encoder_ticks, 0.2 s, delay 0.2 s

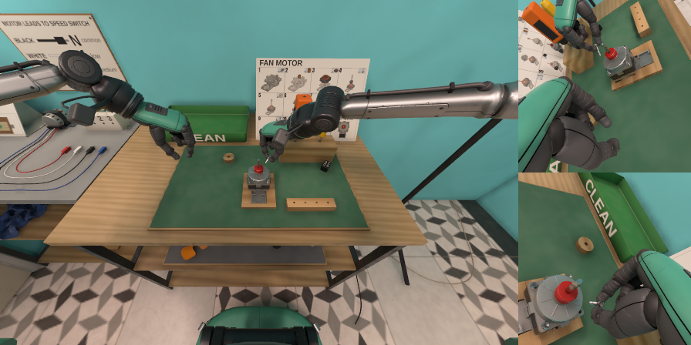R joints 117 41 -115 110 76 -36 35, 525 -30 111, 6 6 -100, 73 68 9, 0, tips 15 36 124, 16 57 125, 6 44 71, -10 41 63, -21 40 57. L joints 116 66 -106 104 122 -60 -45, 486 199 154, 0 0 -100, -26 97 0, 7, tips 15 -31 125, 16 -62 126, 7 -44 74, -10 -40 66, -22 -39 60. Torso joints 223. Base. Head 0 39. Camera 150 0 452, 67 0 -74, 0 -100 0
3383,2520,736,3294,2918,1641,2443,0,15,36,124,16,57,125,6,44,71,-10,41,63,-21,40,57,3364,2802,845,3231,3436,1363,1531,7,15,-31,125,16,-62,126,7,-44,74,-10,-40,66,-22,-39,60,223,0,0,2048,2049,2492

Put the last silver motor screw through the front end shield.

3387,2442,745,3213,3044,1538,2358,0,15,39,124,16,54,125,6,44,71,-10,41,64,-21,40,57,3364,2802,845,3231,3437,1363,1531,7,15,-31,124,16,-62,126,7,-44,74,-10,-40,66,-21,-39,60,223,0,0,2048,2049,2492
